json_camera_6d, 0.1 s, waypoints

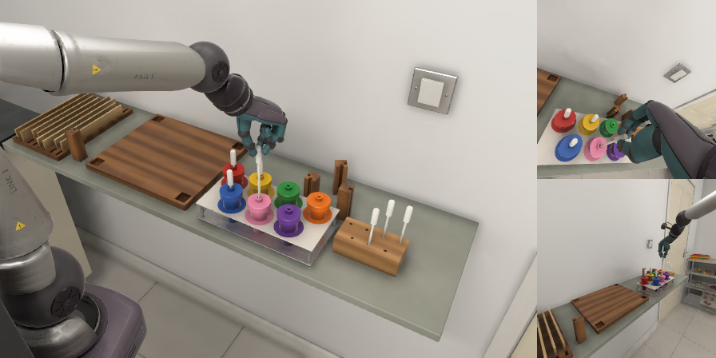R -19 -60 916, -1 78 63, 80 -37 47, 6, tips 16 34 124, 24 55 125, 7 56 126, -10 40 63, -22 39 57. Base. Camera 762, -1 -78 -63
{"arm": {"position": [-0.019, -0.060, 0.916], "rotation": [-0.603, -0.510, 0.614, 0.798, -0.373, 0.474], "gripper": 0.006, "thumb": [0.016, 0.034, 0.124], "index": [0.024, 0.055, 0.125], "middle": [0.007, 0.056, 0.126], "ring": [-0.010, 0.040, 0.063], "little": [-0.022, 0.039, 0.057]}, "base": [0.000, 0.000, 0.000]}

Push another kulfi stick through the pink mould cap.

{"arm": {"position": [-0.019, -0.056, 0.919], "rotation": [-0.603, -0.507, 0.616, 0.798, -0.379, 0.469], "gripper": 0.000, "thumb": [0.016, 0.038, 0.123], "index": [0.024, 0.054, 0.125], "middle": [0.007, 0.054, 0.125], "ring": [-0.010, 0.040, 0.063], "little": [-0.021, 0.039, 0.056]}, "base": [0.000, 0.000, 0.000]}
